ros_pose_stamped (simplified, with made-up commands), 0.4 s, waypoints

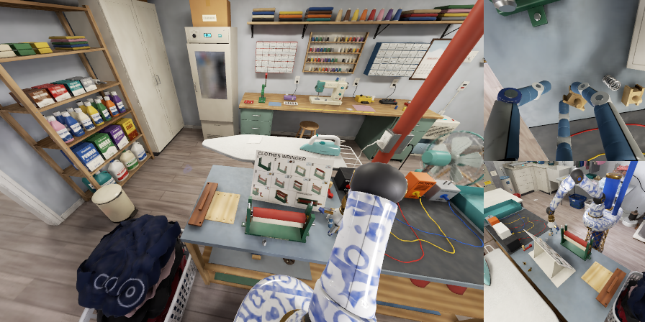R 481 -225 870, 1 0 -100, 73 -68 1, 35, tips 0 -33 147, 19 10 152, -20 10 152. Base. Camera 25 163 1625, 77 11 -63, 14 -99 0
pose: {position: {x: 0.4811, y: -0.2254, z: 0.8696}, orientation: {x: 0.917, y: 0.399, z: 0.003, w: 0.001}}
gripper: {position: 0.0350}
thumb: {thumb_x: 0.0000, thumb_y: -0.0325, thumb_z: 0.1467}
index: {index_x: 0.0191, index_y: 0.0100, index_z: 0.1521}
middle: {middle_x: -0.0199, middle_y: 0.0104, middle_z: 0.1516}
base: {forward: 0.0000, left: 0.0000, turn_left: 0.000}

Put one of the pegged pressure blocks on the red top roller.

pose: {position: {x: 0.4668, y: -0.1721, z: 1.0240}, orientation: {x: 0.803, y: 0.596, z: 0.003, w: 0.002}}
gripper: {position: 0.0200}
thumb: {thumb_x: 0.0000, thumb_y: -0.0322, thumb_z: 0.1462}
index: {index_x: 0.0114, index_y: 0.0096, index_z: 0.1496}
middle: {middle_x: -0.0119, middle_y: 0.0093, middle_z: 0.1495}
base: {forward: 0.0000, left: 0.0001, turn_left: 0.000}
